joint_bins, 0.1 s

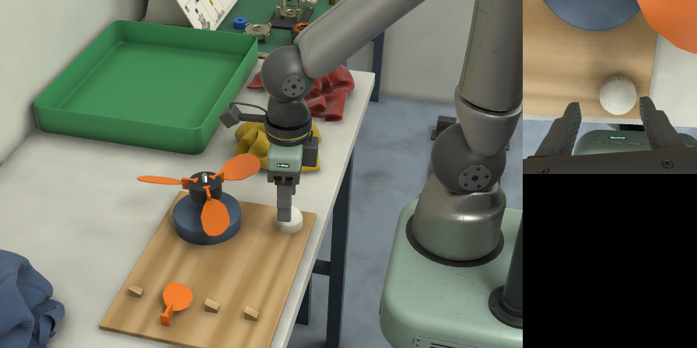R joints -15 -8 12 135 2 52 -162, 303 140 65, 0 0 -100, 14 -99 0, 58. Torso joints 397. Camera 74 1066 816, 22 -77 -59, -96 -27 -1

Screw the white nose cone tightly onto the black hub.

129 128 128 129 128 127 129 134 128
